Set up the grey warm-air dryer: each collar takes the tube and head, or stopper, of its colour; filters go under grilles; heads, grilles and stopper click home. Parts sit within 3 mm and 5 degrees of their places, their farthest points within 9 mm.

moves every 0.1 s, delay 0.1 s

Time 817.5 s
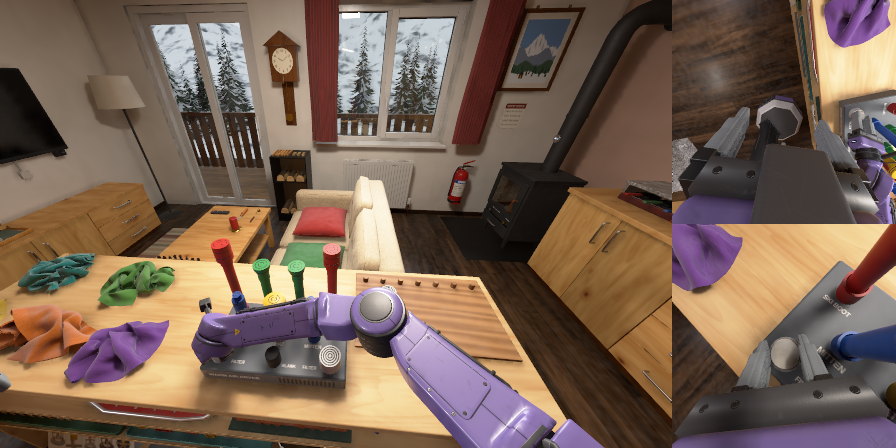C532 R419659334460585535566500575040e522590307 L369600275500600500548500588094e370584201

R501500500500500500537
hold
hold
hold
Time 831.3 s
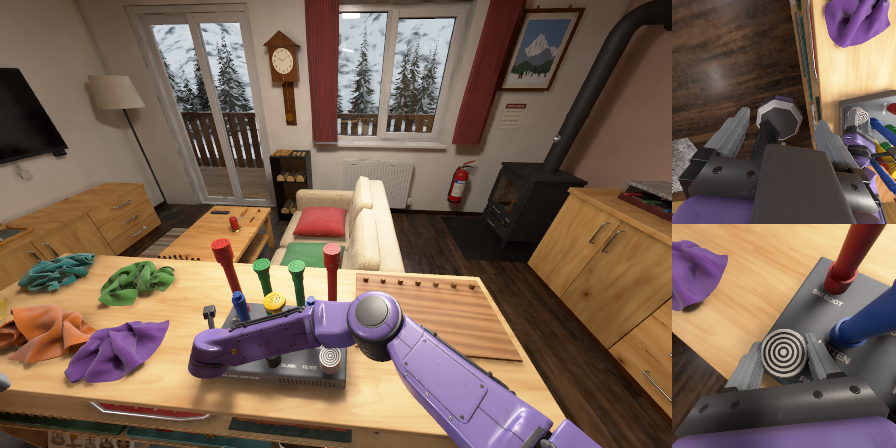C532 R420661334462580547578500562057e521592307 L369600275500600500548500588094e371584201

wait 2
R500500500
hold
R501499500
R502492497
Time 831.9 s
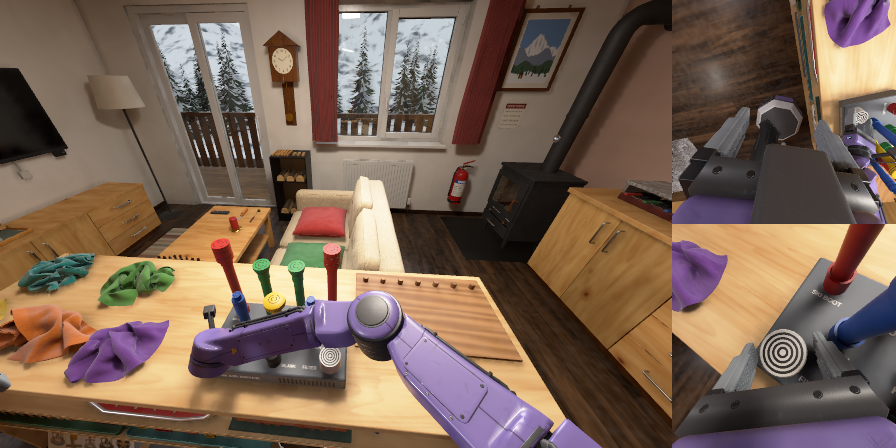C532 R420661334462580547578500562077e521591307 L369600275500600500548500588094e370584201

R505484494
R508473490
R512464485
R516455480
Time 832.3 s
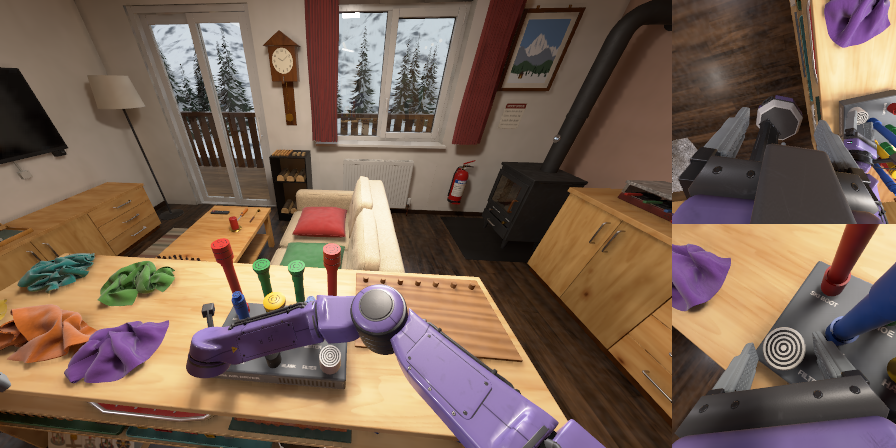C532 R421656332462580547578500562077e522589308 L369600275500600500548500588094e371584201

R520450475
R521451474
R520456475
R516464480
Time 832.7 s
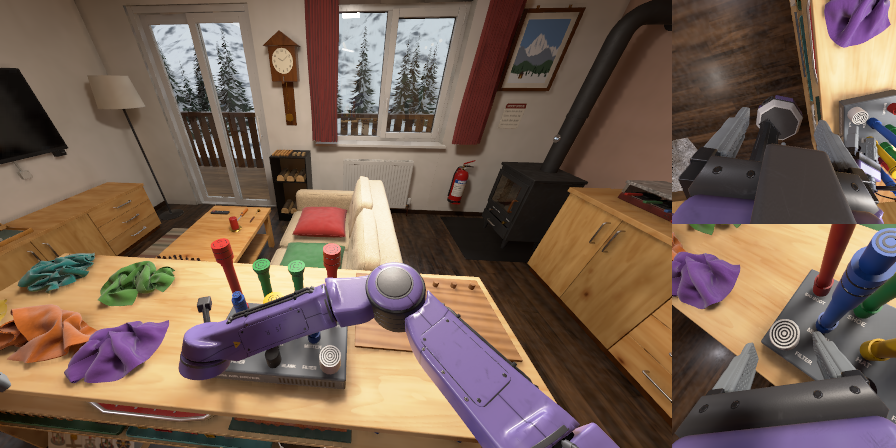C532 R427642325462580547578500562077e528579311 L369600275500600500548500588094e370584201

R512474485
R507484491
R504492495
hold
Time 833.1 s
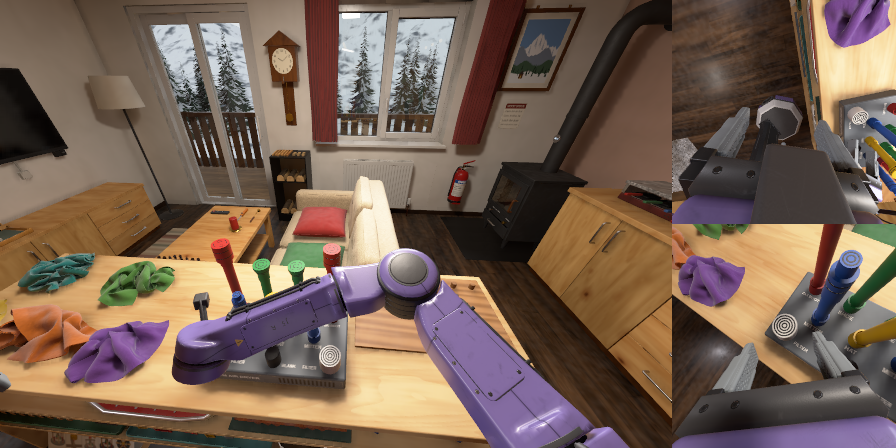C532 R430634321462580547578500562077e531572312 L369600275500600500548500588094e370584201

hold
hold
hold
hold
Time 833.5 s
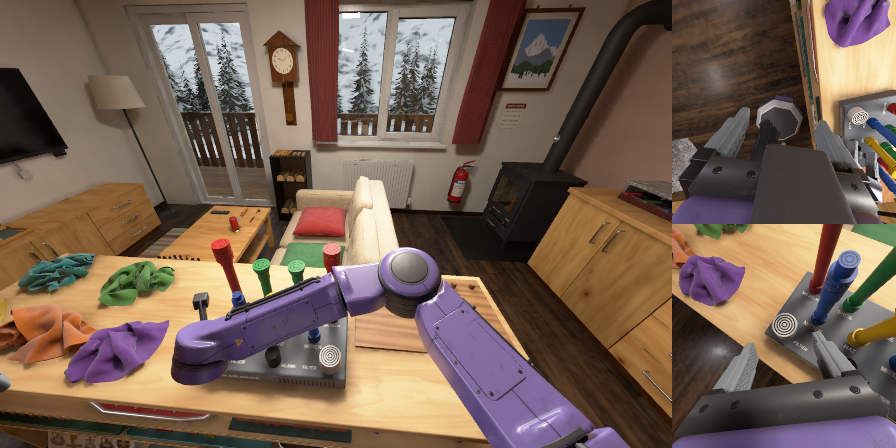C532 R431634321462580547578500562077e532571312 L369600275500600500548500588094e370584201

hold
hold
hold
hold
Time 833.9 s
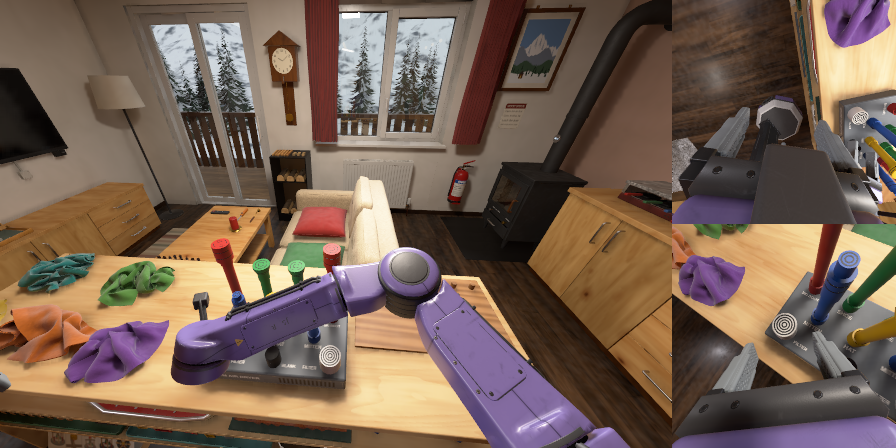C532 R431634321462580547578500562077e532571312 L369600275500600500548500588094e370584201

done
